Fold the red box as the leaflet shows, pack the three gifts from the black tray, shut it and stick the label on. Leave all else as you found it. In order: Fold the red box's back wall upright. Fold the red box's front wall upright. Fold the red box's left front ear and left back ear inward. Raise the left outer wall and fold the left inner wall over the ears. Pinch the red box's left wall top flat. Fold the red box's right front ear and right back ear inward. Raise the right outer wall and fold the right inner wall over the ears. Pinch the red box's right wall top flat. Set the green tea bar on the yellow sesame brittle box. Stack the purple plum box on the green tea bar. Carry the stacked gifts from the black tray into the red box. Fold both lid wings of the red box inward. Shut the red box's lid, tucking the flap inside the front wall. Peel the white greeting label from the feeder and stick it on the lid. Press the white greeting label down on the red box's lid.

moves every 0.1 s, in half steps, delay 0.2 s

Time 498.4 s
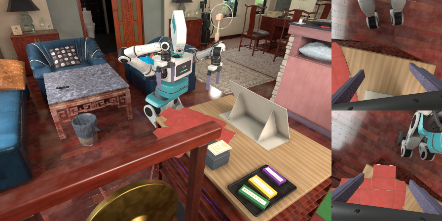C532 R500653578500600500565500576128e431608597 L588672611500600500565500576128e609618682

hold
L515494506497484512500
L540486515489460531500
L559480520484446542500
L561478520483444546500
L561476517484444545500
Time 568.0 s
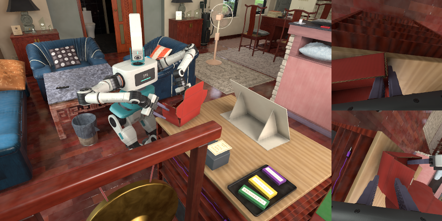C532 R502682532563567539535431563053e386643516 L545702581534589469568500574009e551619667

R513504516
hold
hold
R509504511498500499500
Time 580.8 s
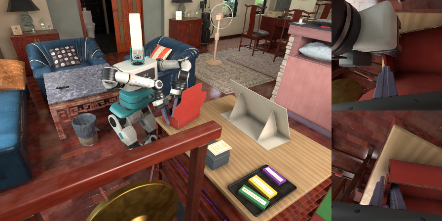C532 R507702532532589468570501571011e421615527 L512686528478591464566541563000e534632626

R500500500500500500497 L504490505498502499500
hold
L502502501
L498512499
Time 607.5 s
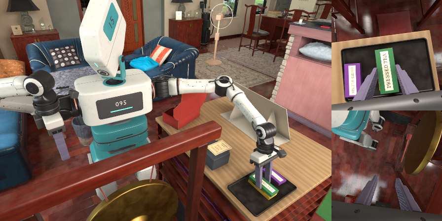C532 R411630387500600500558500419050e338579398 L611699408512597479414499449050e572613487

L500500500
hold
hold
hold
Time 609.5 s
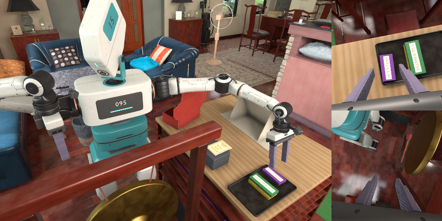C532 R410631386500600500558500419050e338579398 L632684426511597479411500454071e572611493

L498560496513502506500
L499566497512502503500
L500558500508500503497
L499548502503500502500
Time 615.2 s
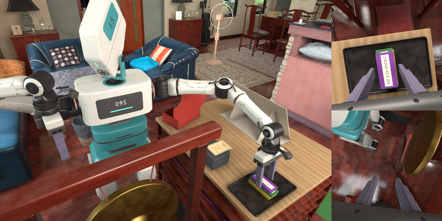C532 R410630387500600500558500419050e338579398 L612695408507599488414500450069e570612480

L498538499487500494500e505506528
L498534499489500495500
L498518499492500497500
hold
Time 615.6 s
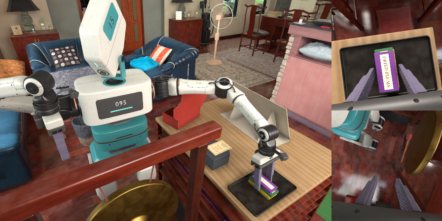C532 R411630387500600500558500419050e338579398 L611701408511598481414500450069e571613486

hold
hold
L500500500500500500497
hold
hold
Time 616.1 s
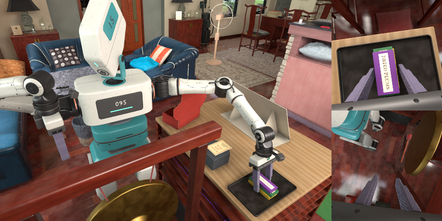C532 R411631387500600500558500419050e338579398 L611703408512597479414499450069e572614487

hold
L500500500500500500497
hold
L500500500500500500497
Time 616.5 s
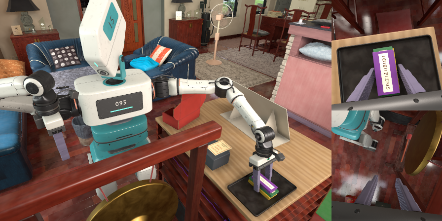C532 R411631387500600500558500419050e338579398 L611703408512597479414499450063e572614487

hold
L500500500500500500497
hold
L500500500500500500497
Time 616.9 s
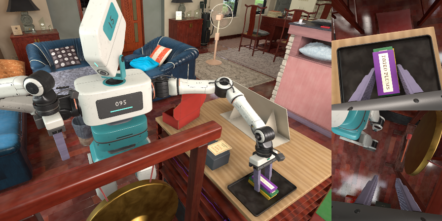C532 R411630387500600500558500419050e338579398 L611703408512597479414499450057e572614487

hold
L500500500500500500497
hold
L500492500
L500476500
L501462498
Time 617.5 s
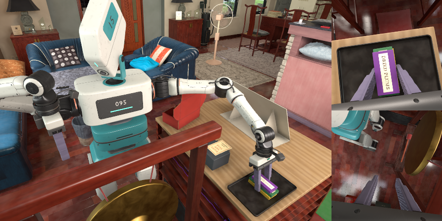C532 R411630387500600500558500419050e338579398 L611703408512597479414499450054e572614487

L500460500
L500460500
L500460500
L500470500
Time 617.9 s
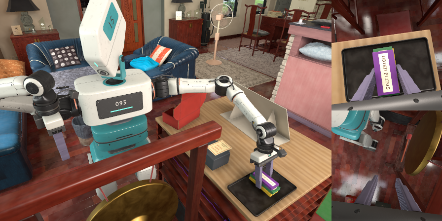C532 R411630386500600500558500419050e338579398 L611695408512597479414499450054e572611489

L500486500
hold
hold
hold
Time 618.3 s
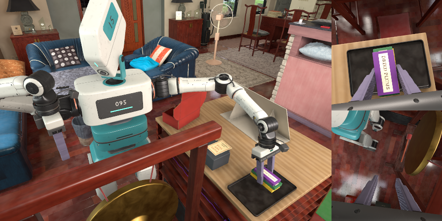C532 R411630386500600500558500419050e338579398 L611691408512597479414499450054e571610489

hold
L498498499
hold
L498498499
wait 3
L500472500
L500446500
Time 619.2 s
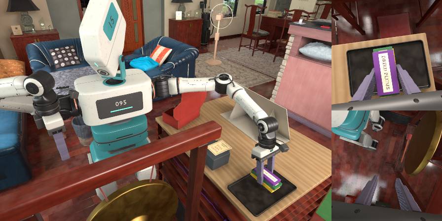C532 R411631386500600500558500419050e338579398 L611690408512597479414500450054e571610489

L497434501
L493436503
L488438507501504498500e497476512
L480438511501508498500e497476519
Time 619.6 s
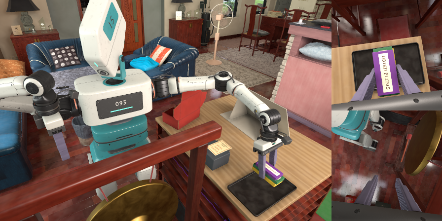C532 R411631386500600500558500419050e338579398 L611678408512597478414499450054e571606491

L470438516500510500500e498482528
L463440519500512500500
L460440519500514500500
L460438519502516501500
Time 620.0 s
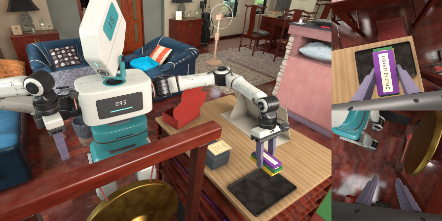C532 R411630387500600500558500419050e338579398 L604664412511597478410500456054e571602497

L459438521502516501500
L458440520499514502500
L459440521499514502500
L459438521500514500500
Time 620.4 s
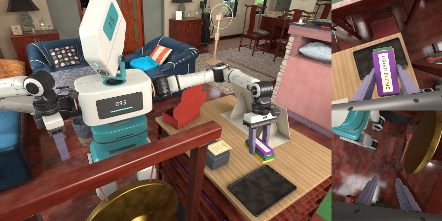C532 R411631386500600500558500419050e338579398 L594649417508597477405500468054e570600503

L458438520502514501500
L459440518502514501500
L460440519500514500500e493480510
L459440521500514500500
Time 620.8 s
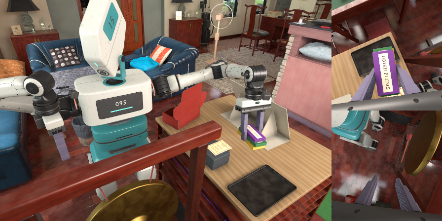C532 R411631386500600500558500419050e338579398 L585636421505597476402500479054e569598506

L459440521500514500500
L463444519502514501500
L478464511502510501500
hold
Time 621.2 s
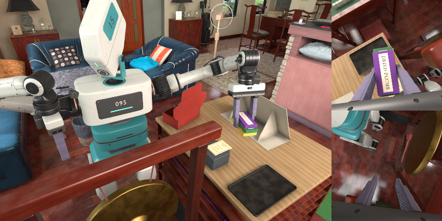C532 R411630387500600500558500419050e338579398 L578624425503597476401500489054e568594507

L498500499
hold
B498500501
B490500509
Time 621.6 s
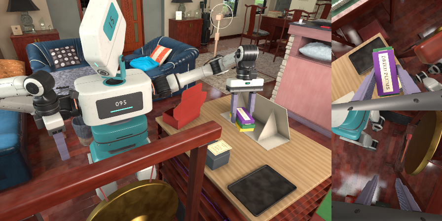C532 R411631387500600500558500419050e338579398 L577623425502597476400500490054e568594507

L501498503 B476499522
B463499533
L498494511 B460499535
B469499527
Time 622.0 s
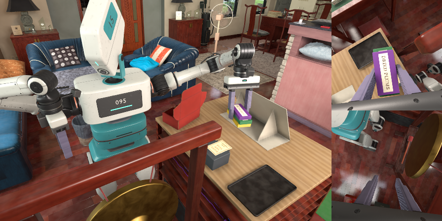C532 R412631393500600501563500422050e339579400 L576623442504597477401500484054e561594523

L501500496 B486500512
L501502488 B495500498
B494500488
B486500481
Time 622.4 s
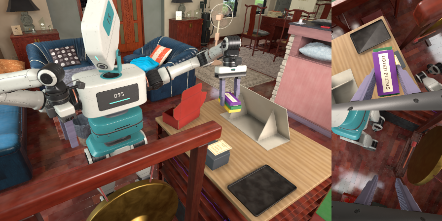C532 R412631400500600500566500425050e338579404 L573623456505597476402500480054e555594537

B477501473
L497496501 B469501466
R497500501 B463501458
B458502452
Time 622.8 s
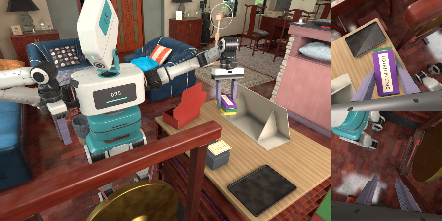C532 R400631410500600500560500420050e327579419 L565623453503597476401500488054e553594535

B453502446
B448503440
L499498502 B443503434
B439504430
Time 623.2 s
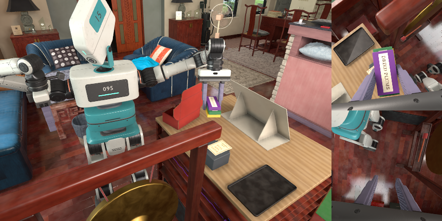C532 R372631438500600500544500410050e305580456 L543623449498597476400500507054e548594531

B437504427
R501498503 B434505424
B432505421
L500498500 B431505420
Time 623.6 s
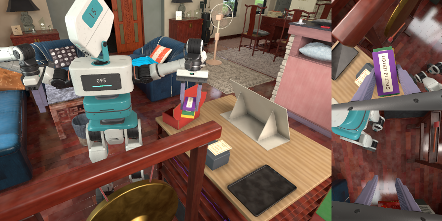C532 R348631479500600500522500402050e287580510 L516623449493597477405500530054e541594528

B431505420
R500500500 B431506420
B432506421
R502500501 B434505423
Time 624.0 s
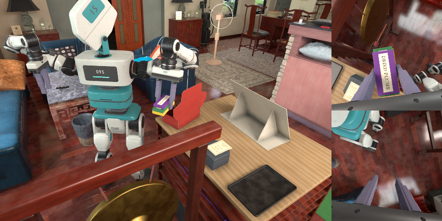C532 R334631521501600500500500400050e281580573 L491623455488597479413500550054e532593527

B437504426
B440504429
B443504434
B447503439
